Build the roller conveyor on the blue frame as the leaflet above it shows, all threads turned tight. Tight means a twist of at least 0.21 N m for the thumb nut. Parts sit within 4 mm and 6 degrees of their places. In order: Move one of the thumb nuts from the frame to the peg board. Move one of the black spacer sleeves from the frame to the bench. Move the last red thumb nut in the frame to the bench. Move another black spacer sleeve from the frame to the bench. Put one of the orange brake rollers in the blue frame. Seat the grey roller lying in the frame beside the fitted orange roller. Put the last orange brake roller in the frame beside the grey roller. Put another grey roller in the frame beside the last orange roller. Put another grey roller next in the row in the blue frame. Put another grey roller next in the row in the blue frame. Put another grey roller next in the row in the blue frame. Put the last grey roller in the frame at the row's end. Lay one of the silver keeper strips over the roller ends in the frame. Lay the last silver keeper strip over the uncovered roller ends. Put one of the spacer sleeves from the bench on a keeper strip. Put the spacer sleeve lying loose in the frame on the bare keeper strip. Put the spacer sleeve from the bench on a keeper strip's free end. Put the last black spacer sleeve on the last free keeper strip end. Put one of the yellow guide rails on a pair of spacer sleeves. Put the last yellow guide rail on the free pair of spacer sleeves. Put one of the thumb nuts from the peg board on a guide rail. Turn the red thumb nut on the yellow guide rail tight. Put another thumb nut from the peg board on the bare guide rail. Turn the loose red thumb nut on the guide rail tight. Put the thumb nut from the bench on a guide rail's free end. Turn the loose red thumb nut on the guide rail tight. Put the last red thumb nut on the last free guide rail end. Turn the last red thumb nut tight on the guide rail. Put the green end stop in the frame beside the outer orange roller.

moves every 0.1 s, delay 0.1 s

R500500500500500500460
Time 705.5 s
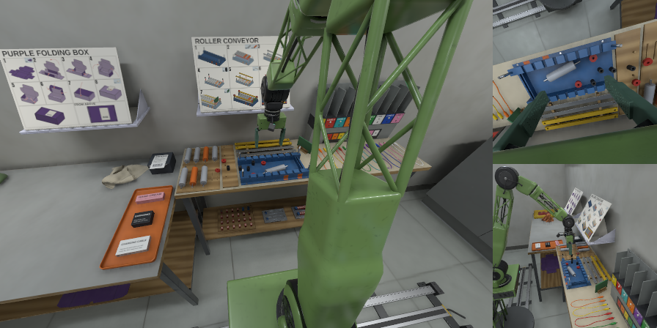C542 R527614401500600500401500489104e535476313

R500508504501500500460
R499521510502500500460
R498535517502500501460
R498544522503500501462
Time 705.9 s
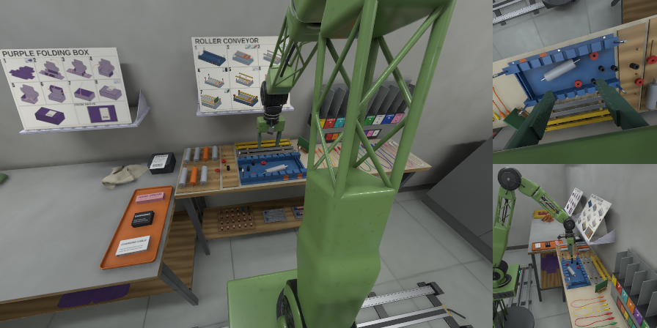C542 R527624406499600503401500489054e535478321

R498547523504500500500
R498546522505500500500
R498540519504500501500
R499532516503500501500
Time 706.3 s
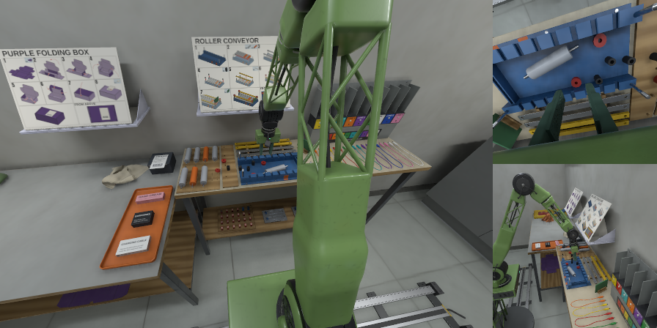C542 R527641415499600508401500489038e533487339

R499523511503500500500
R499515507
R499508504
hold
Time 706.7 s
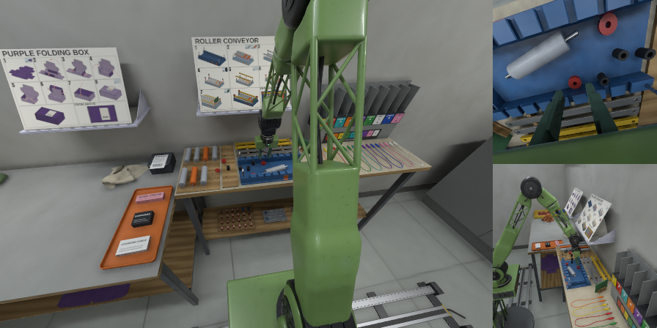C542 R526649418499599510401500489038e533491346

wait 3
R500500500
hold
hold
R500510501
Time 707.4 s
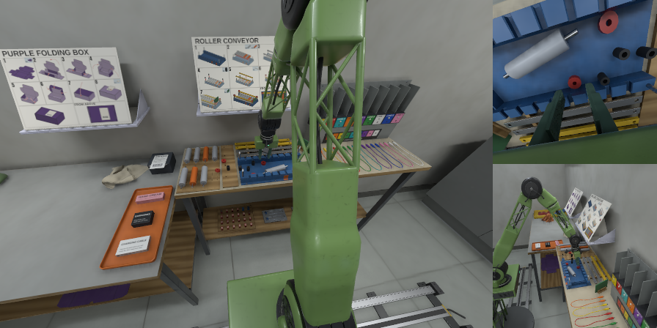C542 R526649418499599510401500489038e533491346

R500521501500501501500
R500525502
R500521501
R500516502
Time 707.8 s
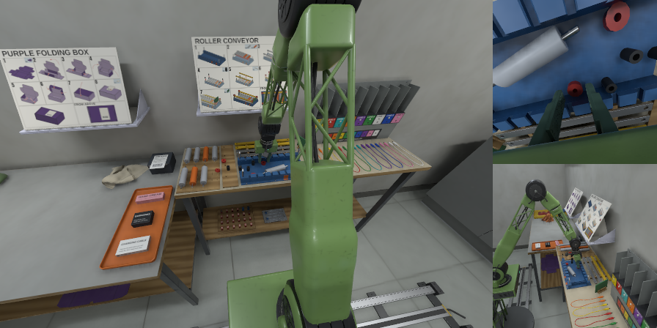C542 R526658419498599510401499489038e532496354

R500511501
R500505500
hold
hold
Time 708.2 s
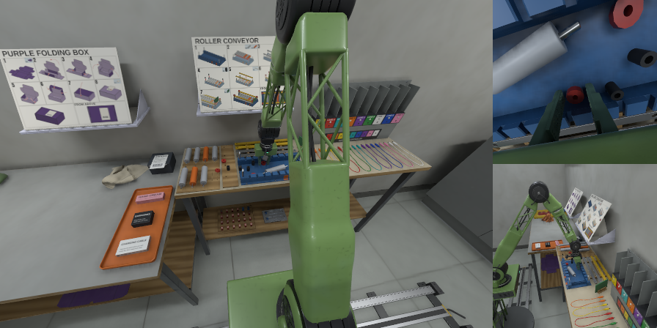C542 R526661419498599510401499489038e532497356

hold
R500499500500500500480
hold
hold
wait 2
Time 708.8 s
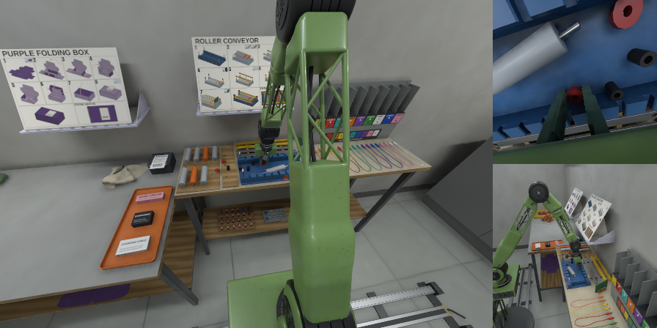C542 R526661419498599510401499489025e532497356

hold
R498495498
R494486494500501500490
R486479488500504500500
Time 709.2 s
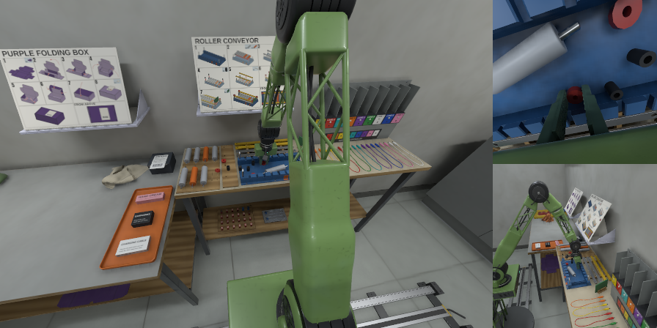C542 R526659418498599510401499490025e531495353

R476477481500509500500
R468476476500513500500
R464475473500515500500
R464475474500515500500
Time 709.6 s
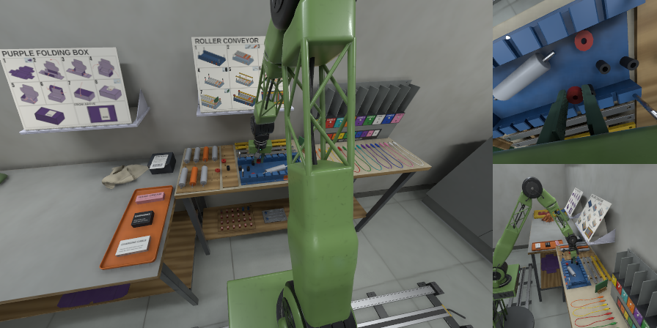C542 R514649410500599511400500505025e524488340

R464476474499515500500
R464477473499516501500
R464479473500516501500
R467488475500516501500
